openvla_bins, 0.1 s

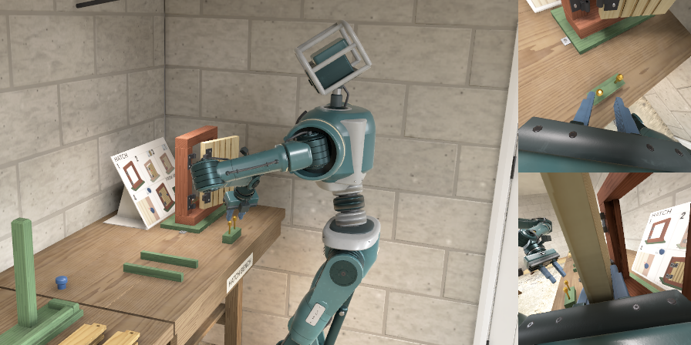R -133 14 2408, -62 16 -77, -78 -20 59, 22. L -86 155 2163, -25 66 71, 91 -9 41, 35. Base. Camera 804, 4 -97 -25

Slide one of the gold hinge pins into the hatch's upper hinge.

125 130 129 128 128 127 0 125 132 130 128 128 128 82 128 128 128
